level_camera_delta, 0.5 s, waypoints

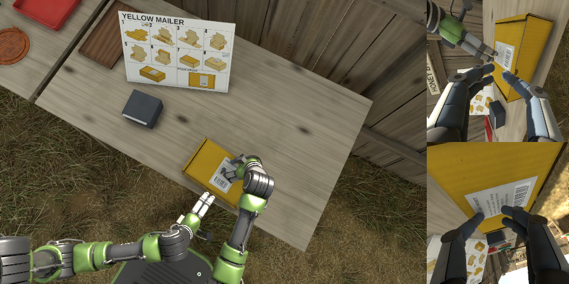R 61 1218 235, -51 85 13, -55 -21 -81, 30, tips 0 -33 149, 12 14 147, -12 14 146. L -14 1183 123, 50 41 76, -22 91 -34, 12, tips 0 15 145, 12 -14 147, -12 -14 147. Base. Camera 2179, 0 96 27, 100 0 0

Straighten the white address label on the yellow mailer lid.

R500515502500500500481t500520496i500500500m500500500 L479469470500500500500t500500500i500499500m500500500 B500500500
